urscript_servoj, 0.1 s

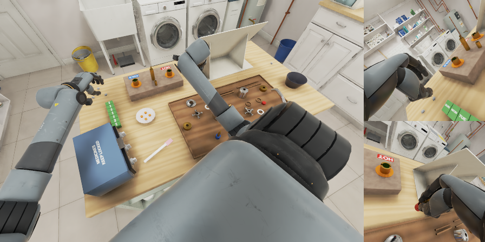R joints 8 28 9 103 0 -89 48, 533 -495 130, 1 1 -100, 61 -80 0, 1, tips 17 37 123, 24 54 125, 6 55 124, -14 43 56. L joints 50 14 -42 65 47 -29 -5, 745 -79 148, 33 -33 -88, -62 63 -47, 32, tips 17 -23 124, 26 -71 125, 6 -71 124, -15 -71 121. Torso joints 772. Base. Head -40 57. Camera 104 -46 634, 42 -36 -83, -65 -76 0
servoj([0.1405, 0.4821, 0.1507, 1.7953, -0.0061, -1.5477, 0.8384]) # right
rq_move(252) # right
set_thumb([0.017, 0.037, 0.123]) # right
set_index([0.024, 0.054, 0.125]) # right
set_middle([0.006, 0.055, 0.124]) # right
set_ring([-0.014, 0.043, 0.056]) # right
servoj([0.8807, 0.2455, -0.7364, 1.1323, 0.8286, -0.5117, -0.0800]) # left
rq_move(171) # left
set_thumb([0.017, -0.023, 0.124]) # left
set_index([0.026, -0.071, 0.125]) # left
set_middle([0.006, -0.071, 0.124]) # left
set_ring([-0.015, -0.071, 0.121]) # left
set_torso([0.772])
set_base([0.000, 0.000, 0.0000])
set_head([-0.7031, 0.9871])

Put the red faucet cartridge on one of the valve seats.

servoj([0.3280, 0.4574, 0.0798, 1.5902, -0.1183, -1.5960, 0.9992]) # right
rq_move(254) # right
set_thumb([0.020, 0.061, 0.113]) # right
set_index([0.023, 0.040, 0.119]) # right
set_middle([0.006, 0.044, 0.118]) # right
set_ring([-0.013, 0.042, 0.056]) # right
servoj([0.8809, 0.2463, -0.7365, 1.1326, 0.8315, -0.5118, -0.0816]) # left
set_thumb([0.017, -0.022, 0.124]) # left
set_middle([0.006, -0.070, 0.125]) # left
set_base([0.000, 0.000, 0.0001])
